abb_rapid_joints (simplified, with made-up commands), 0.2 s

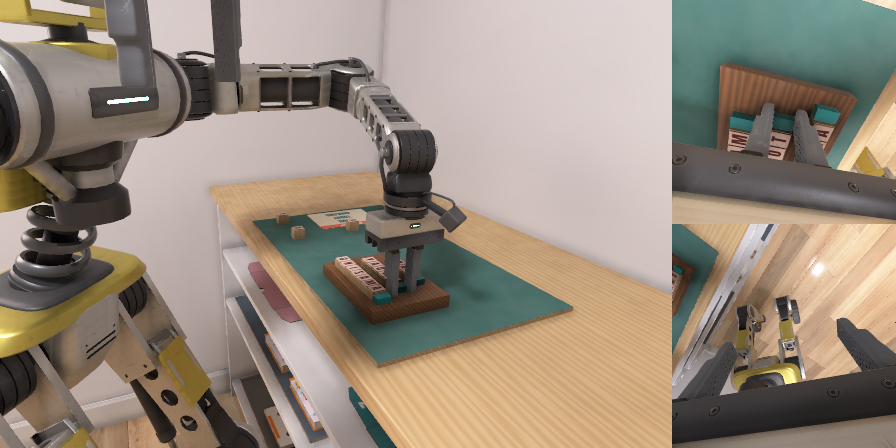R joints 150 44 -108 113 -42 98 -115, 301 -163 361, 0 0 -100, 0 -100 0, 110. L joints 93 39 -107 101 -91 75 13, 441 155 43, 0 0 -100, -76 -64 0, 23. Torso joints 367. Base. Camera 499 -483 365, -24 91 -33, 97 26 2
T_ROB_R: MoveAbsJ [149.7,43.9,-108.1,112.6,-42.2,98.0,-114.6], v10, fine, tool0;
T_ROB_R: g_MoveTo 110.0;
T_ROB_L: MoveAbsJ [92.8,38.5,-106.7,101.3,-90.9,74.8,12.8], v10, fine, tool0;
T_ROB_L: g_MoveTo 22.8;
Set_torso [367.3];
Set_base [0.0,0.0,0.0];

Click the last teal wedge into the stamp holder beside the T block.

T_ROB_R: MoveAbsJ [149.7,43.9,-108.1,112.8,-42.2,97.9,-114.6], v10, fine, tool0;
T_ROB_L: MoveAbsJ [93.1,38.4,-106.6,101.2,-90.5,75.3,12.6], v20, fine, tool0;
T_ROB_L: g_MoveTo 0.0;
Set_base [-0.1,0.0,0.0];
